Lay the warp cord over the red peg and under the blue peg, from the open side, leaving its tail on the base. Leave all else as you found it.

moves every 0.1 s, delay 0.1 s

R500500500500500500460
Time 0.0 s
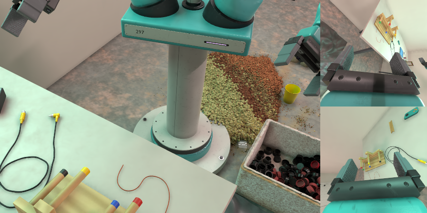C544 R430587398473537411435561545094 L577613387442543431426437524094

R502503498501500501460
R505506496502499502460
R510512492504499503460
R514519488507499504464
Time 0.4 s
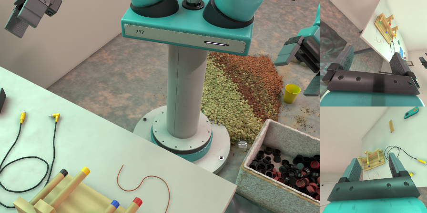C544 R432589397473538412434559546068 L577613387442543431426437524094

R519526483509498506500
R524531479511496508500
R528536476513496508500
R528537475513496508500
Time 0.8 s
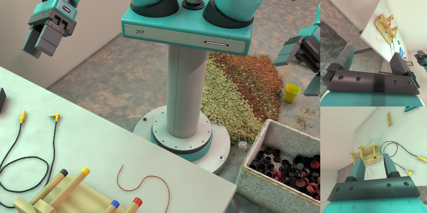C544 R441601389471548417427545551045 L577613387442543431426437524094

R529538475513495508500
R529538475513494507500
R529538475513494506500
R529538475513493505500
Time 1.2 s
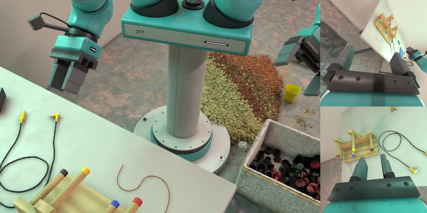C544 R453618378471560426419526553036 L577613387442543431426437524094

R529536476512493505500
R529536476511492504500
R528537477511492503500
R524535480511492502500
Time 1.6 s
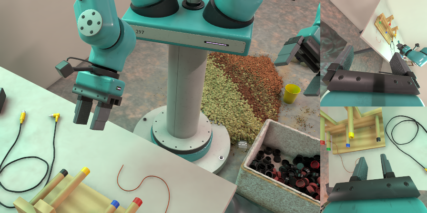C544 R466634367474571435412511547036 L577613387442543431426437524094

R523533481511491502500
R519530484509491501500
R516526488508492500500
R511521491507493500500
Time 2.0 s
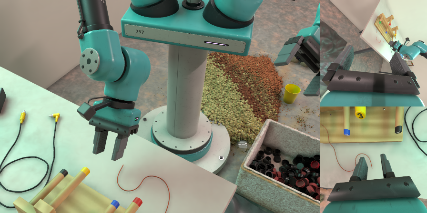C544 R476648359479580444407502537036 L577613387442543431426437524094

R508515493505494500500
R505511496503496499500
R503505498501498499500
hold
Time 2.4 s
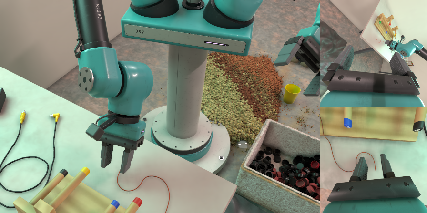C544 R479654357483584448405500530036 L577613387442543431426437524094

hold
R500500500
R500502500
R500504500
R501505500
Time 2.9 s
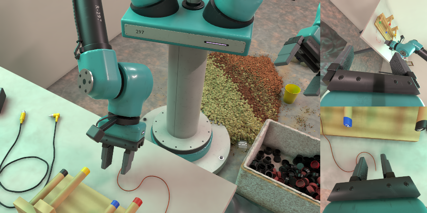C544 R479655357484584448405500530036 L577613387442543431426437524094

R501505500
R501505500
R500505500
R500505500
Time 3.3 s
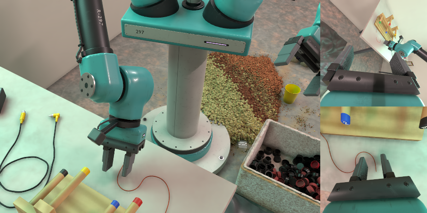C544 R479657357484584448405500530036 L577613387442543431426437524094

R500505500
R500505500
R500505500
R500505500
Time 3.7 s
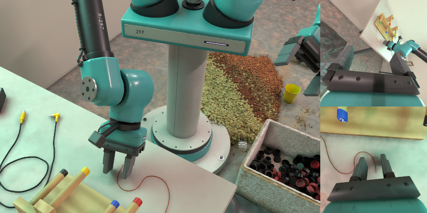C544 R479659357484584448405500530036 L577613387442543431426437524094

R500505500
R500506500
R500500500
hold
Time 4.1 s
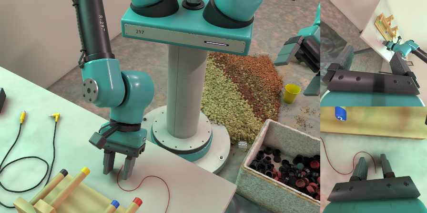C544 R479660357484584448405500530036 L577613387442543431426437524094

hold
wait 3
R500502500500500500464
R500503500
hold
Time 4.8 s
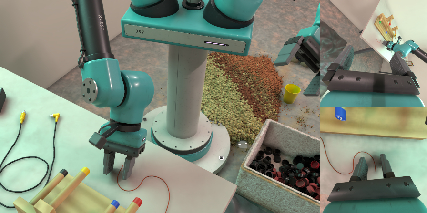C544 R479660357484584448405500530032 L577613387442543431426437524094

hold
R501503499 L500500500
hold
hold
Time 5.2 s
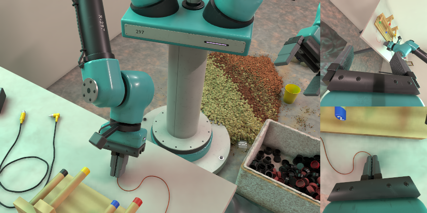C544 R479660357484584448405500530000 L577613387442543431426437524094

R500503499500500500500
hold
hold
R501495499501500500500
R502486498
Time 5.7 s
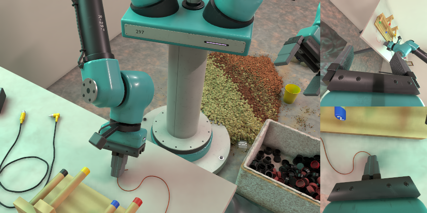C544 R479660357484584448405500530000 L577613387442543431426437524094

R504470496500501500500
R507460494499500500500
R511452492498499501500
R513450489497499501500
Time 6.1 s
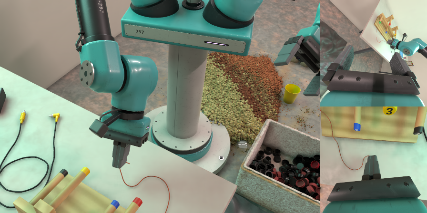C544 R482646355483584448405500530000 L577613387442543431426437524094

R517450487495499500500
R519453486495499500500
R520460486496499501500
R518467487497499501500
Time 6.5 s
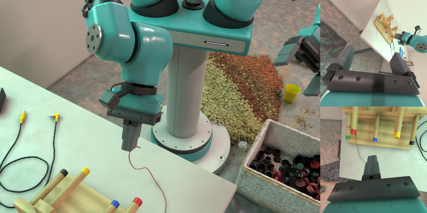C544 R489625349483580443404501529000 L577613387442543431426437524094

R514477490
R509485493500500501500
R505493497
hold
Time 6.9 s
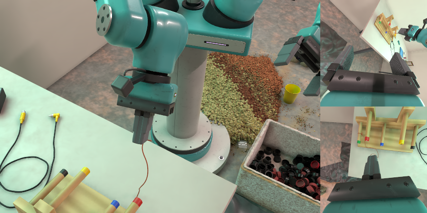C544 R495616346483579442404499528000 L577613387442543431426437524094

hold
hold
hold
hold
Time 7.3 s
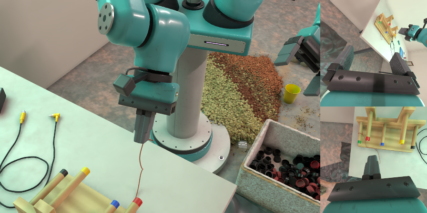C544 R495616346483579442404499528000 L577613387442543431426437524094

hold
hold
hold
hold
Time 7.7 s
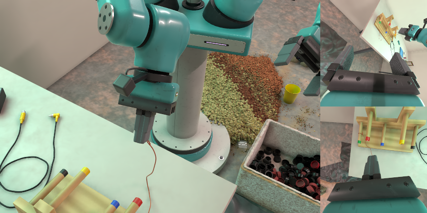C544 R495616346483579441404499528000 L577613387442543431426437524094

hold
hold
hold
hold
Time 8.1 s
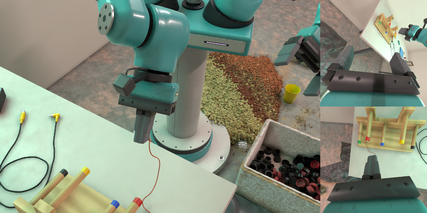C544 R495616346483579441404499528000 L577613387442543431426437524094

hold
hold
hold
hold
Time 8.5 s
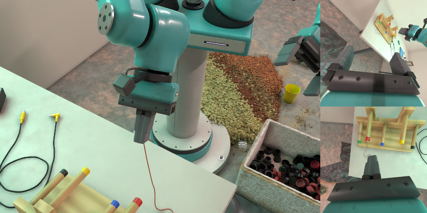C544 R495616346483579441404499528000 L577613387442543431426437524094

hold
hold
hold
hold
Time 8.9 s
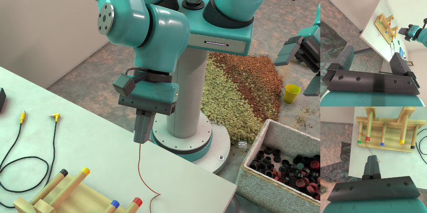C544 R495616346483579441404499528000 L577613387442543431426437524094

hold
hold
hold
hold
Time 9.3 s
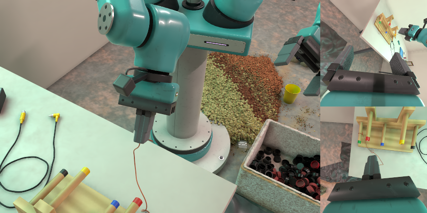C544 R495616346483579441404499528000 L577613387442543431426437524094

hold
hold
hold
hold
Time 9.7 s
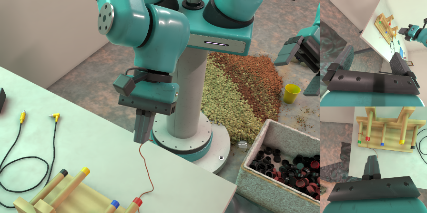C544 R495616346483579441404499528000 L577613387442543431426437524094

hold
hold
hold
hold
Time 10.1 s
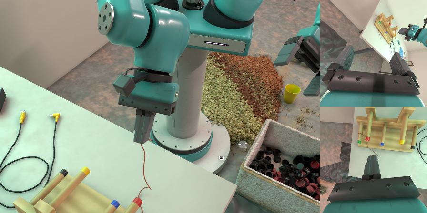C544 R495616346483579441404499528000 L577613387442543431426437524094

hold
hold
hold
hold
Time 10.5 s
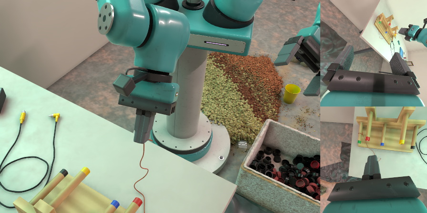C544 R495616346483579441404499528000 L577613387442543431426437524094

hold
hold
hold
hold
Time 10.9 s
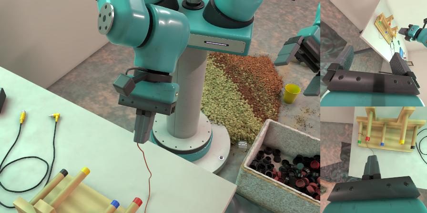C544 R495616346483579441404499528000 L577613387442543431426437524094

hold
hold
hold
hold
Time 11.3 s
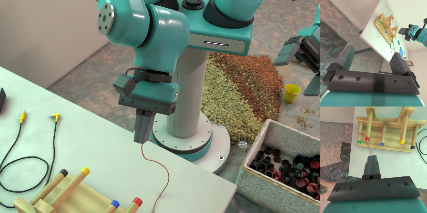C544 R495616346483579441404499528000 L577613387442543431426437524094

hold
hold
hold
hold
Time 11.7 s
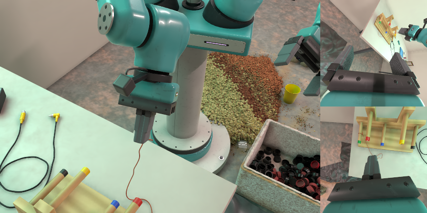C544 R495616346483579441404499528000 L577613387442543431426437524094

hold
hold
hold
hold
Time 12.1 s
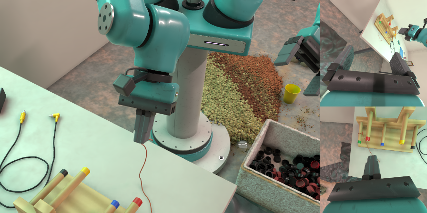C544 R495616346483579441404499528000 L577613387442543431426437524094

hold
hold
hold
hold
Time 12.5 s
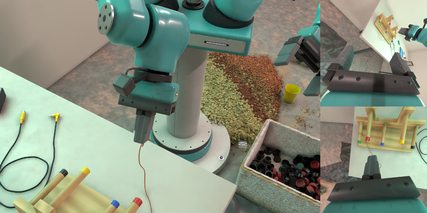C544 R495616346483579441404499528000 L577613387442543431426437524094

hold
hold
hold
hold
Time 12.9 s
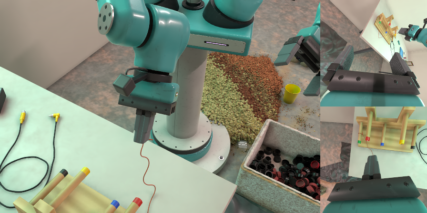C544 R495616346483579441404499528000 L577613387442543431426437524094

hold
hold
hold
hold
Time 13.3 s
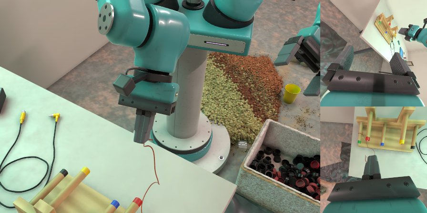C544 R495616346483579441404499528000 L577613387442543431426437524094

R501494498
R503487496499500501500
R506478494497499502500
R507470491496498502500
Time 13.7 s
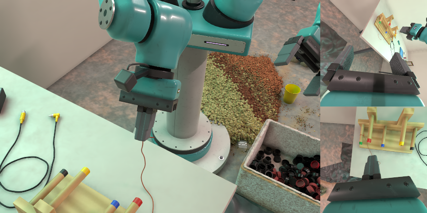C544 R496612345482578441404499528000 L577613387442543431426437524094

R508460488494498502500
R509455485492497502500
R509453482491497502500
R507452480491497501500
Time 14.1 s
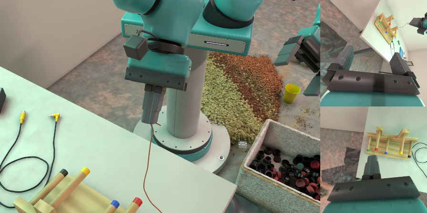C544 R499595339482572433403498524000 L577613387442543431426437524094

R505453478490498501500
R500455475489498502500
R497461473489498502500
R493466472489497502500
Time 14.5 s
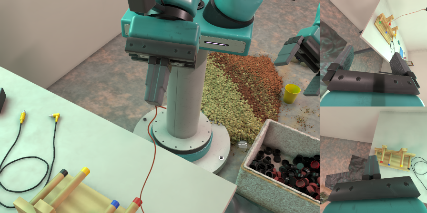C544 R501575329483561422402500521000 L577613387442543431426437524094

R488473472490497502500
R484478473490496502500
R481484475490496501500
R478488478491497501500
